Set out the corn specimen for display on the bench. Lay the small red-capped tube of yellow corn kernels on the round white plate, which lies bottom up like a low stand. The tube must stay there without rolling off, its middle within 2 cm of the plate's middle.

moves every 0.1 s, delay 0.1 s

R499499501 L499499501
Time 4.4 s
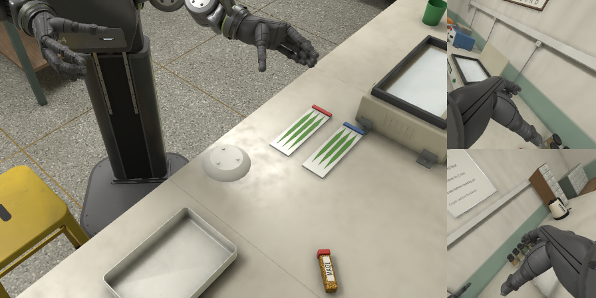C547 R443595397597516484483500401081t513490603i518589604m503590605r489590602l476588586e332583414 L526604399532527409406500467080t513510603i518411604m503411605r489410602l476412586e513552486

hold
Li501500500r500509501l500502501
Lm501500500r500536496l502520506
Li502500500m502500500r502554473l505545497
Lr502543457l506551473
Lr502519463l503532461
Lr501503481l501510471
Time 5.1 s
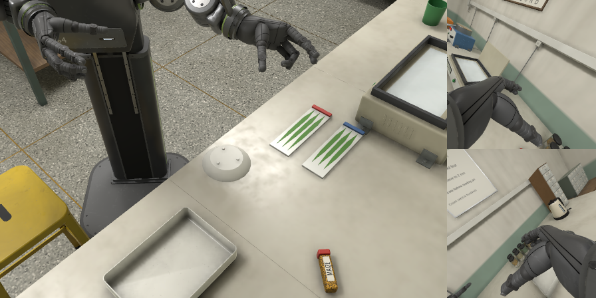C547 R443595397597516484483500401081t513490603i518589604m503590605r489590602l476588586e332583414 L526604399532527409406500467080t513510603i520411604m505411605r491464577l481458582e513552486

Ll500500486
Lr500500496l501499495
R499501501 L499501501
R499506501e500507500 L499505501e500506499
R499513501e500514500 L499512501e500513499
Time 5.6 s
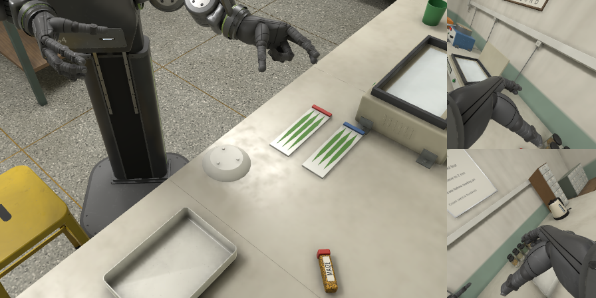C547 R443595397597516484483500401081t513490603i518589604m503590605r489590602l476588586e332583414 L526604399532527409406500467080t513511603i520411604m505411605r492467557l482467550e513552486

R499520501e500521500 L499519501e500521500
R499526501e500526499 L499525501e501525498
R499530502e500530498 L499530502e502528496
R499530502e500530498 L499530502e502528495
R499528501e500528499 L499528501e501527497
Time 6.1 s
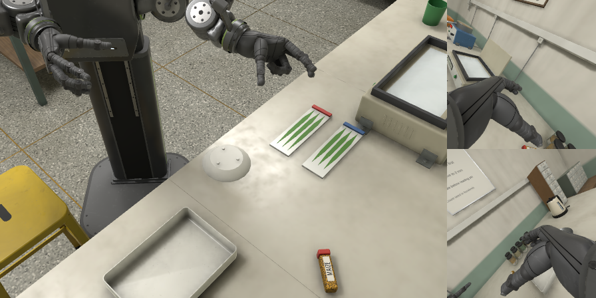C547 R443604397597516484483500401081t513490603i518589604m503590605r489590602l476588586e332592414 L526613399532527409406500467080t513511603i520411604m505411605r492467556l482467550e514560485

R499526501e500527500 L499526501e500526498
R499525501e500527500 L499525501e500526499
R499525502e500527500 L499525501e500526499
R499525501e500526500 L499525501e500527499
R499526501e500526500 L499525501e500527499
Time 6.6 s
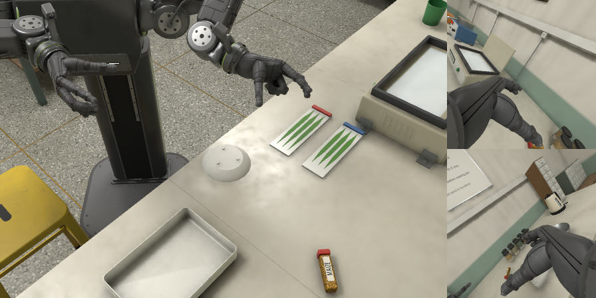C547 R443616397597516484483500401081t513490603i518589604m503590605r489590602l476588586e332604414 L526626399532527409406500467080t513511603i520411604m505411605r492467556l482467550e514572485

R499525501e499526500 L499525501e500526499
R499524501e499526500 L499524501e500526500
R499525501e500526500 L499525501e500526499
R499525501e500526500 L499524501e500526500
R499525501e500526500 L499525501e500526499
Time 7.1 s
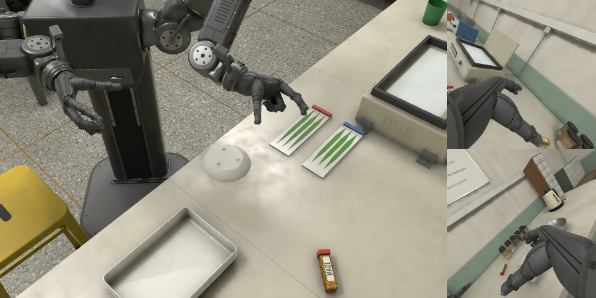C547 R443628397597516484483500401081t513490603i518589604m503590605r489590602l476588586e332615414 L526637399532527409406500467080t513511603i520411604m505411605r492467556l482467550e514583485

R499523501e499525501 L499523501e499525500
R499519501e499522502 L499519501e498524503
R499513501e499516502 L499512501e498518504
Le498510502
L499501502
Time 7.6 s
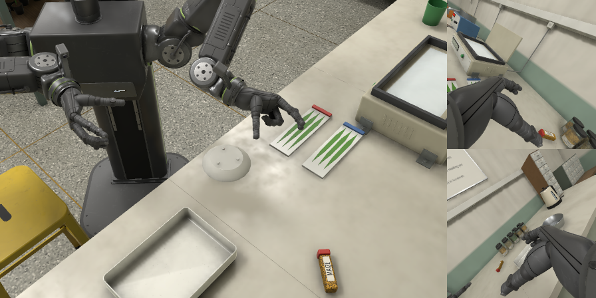C547 R443637397597516484483500401081t513490603i518589604m503590605r489590602l476588586e332625414 L526646399532527409406500467080t513511603i520411604m505411605r492467556l482467550e513594486

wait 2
R499500501
hold
L501500497501501500500t500496501i500507501m500504500
L506501488505502501500t500490501i500513501m500510500
L512504476509504503500t500489501i500514501m500512500
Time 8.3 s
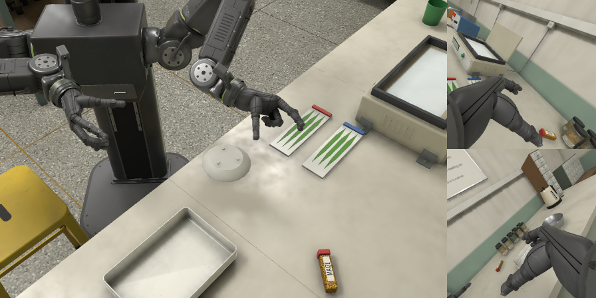C547 R443638397597516484483500401081t513490603i518589604m503590605r489590602l476588586e332626414 L526647399532527409406500467080t513510604i520413605m505411605r492467556l482467550e513595486

L518506464514507504500t500487500i500511500m500512500e513511487
R499500501 L522509455517509505500t500488500i500509500m500512500e520519482
L526511448520510506500t500495500i500504500m500505500e524525476
L528514445521511506500t500495500i500503500m500505500e523528469
L530515443522511506500t500494500i500502500r500500499e515524461
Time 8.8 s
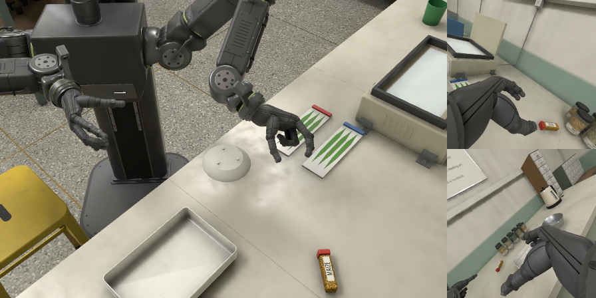C547 R443638397597516484483500401081t513490603i518589604m503590605r489590602l476588586e332626414 L533651383521547415403500476049t513492605i520431606m505429605r492467556l482467550e519600480

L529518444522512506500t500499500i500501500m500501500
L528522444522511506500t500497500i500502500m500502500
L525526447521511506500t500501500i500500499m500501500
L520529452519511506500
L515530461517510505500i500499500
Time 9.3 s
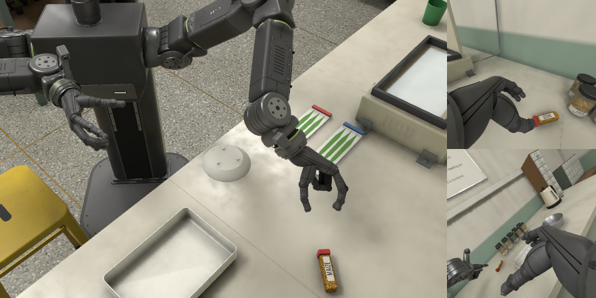C547 R443638397597516484483500401081t513490603i518589604m503590605r489590602l476588586e332626414 L545661359503575434400496491043t513489605i520433605m505432605r492467556l482467550e520608459

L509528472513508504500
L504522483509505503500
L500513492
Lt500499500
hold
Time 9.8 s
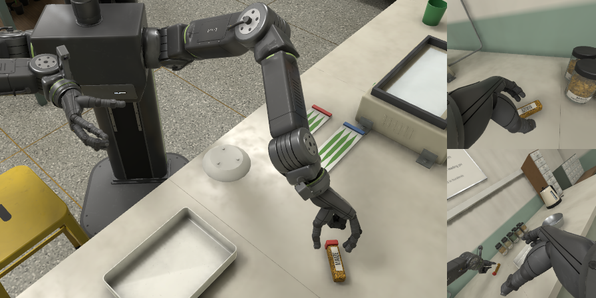C547 R443638397597516484483500401081t513490603i518589604m503590605r489590602l476588586e332626414 L550672348492586449400491500045t513490605i520432605m505432605r492467556l482467550e518617444

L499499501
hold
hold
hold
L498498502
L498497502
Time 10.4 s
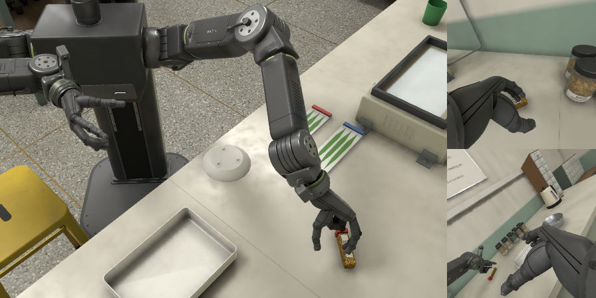C547 R443638397597516484483500401081t513490603i518589604m503590605r489590602l476588586e332626414 L549673348492586449400491501044t513489605i520432605m505432605r492467556l482467550e518617444

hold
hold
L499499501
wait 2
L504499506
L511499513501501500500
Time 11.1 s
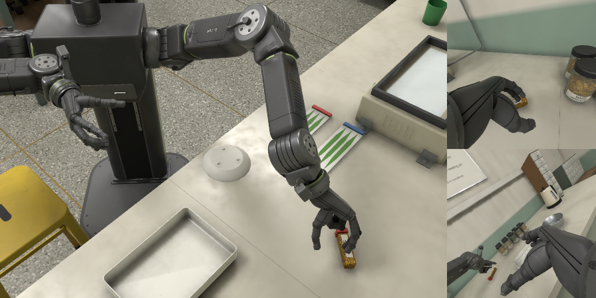C547 R443638397597516484483500401081t513490603i518589604m503590605r489590602l476588586e332626414 L549672348492586449400491501044t513489605i520432605m505432605r492467556l482467550e518617444

L520499522
L526499529
L525499528
L520499524
L512499515
